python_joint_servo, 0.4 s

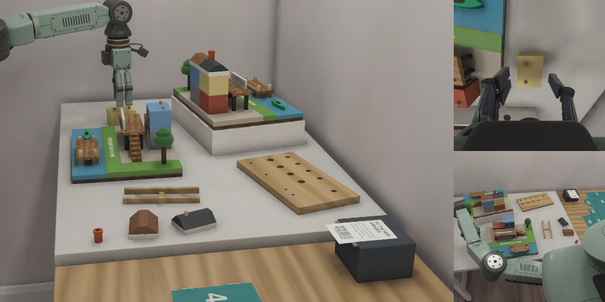R joints -87 105 91 68 75 95 9, 607 491 88, 0 -1 -100, -18 98 -1, 72. Torso joints 581. Base. Camera 485 -1422 645, 21 91 -36, 98 -22 2
arm.servo_j([-1.520, 1.836, 1.583, 1.184, 1.314, 1.660, 0.149])
arm.gripper.move(0.072)
torso.move(0.581)
base.move(0.000, 0.000, 0.000)

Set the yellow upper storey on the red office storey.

arm.servo_j([-1.521, 1.832, 1.587, 1.190, 1.320, 1.653, 0.150])
